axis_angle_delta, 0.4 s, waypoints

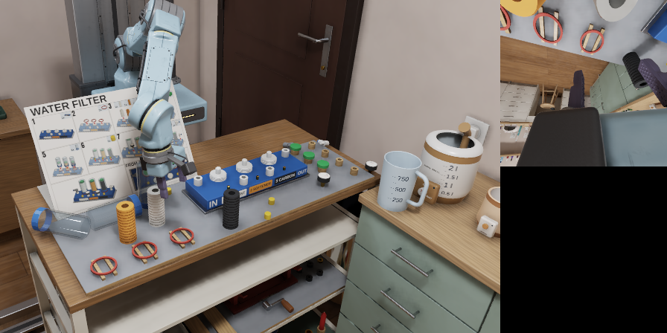R 693 -211 954, 12 7 -99, -51 86 0, 72. Base. Camera 1547 -616 1584, -69 52 -51, 58 81 5

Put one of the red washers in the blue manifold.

position: 3.6 0.4 -10.7; rotation: 0.48 -0.88 0.04 4.4
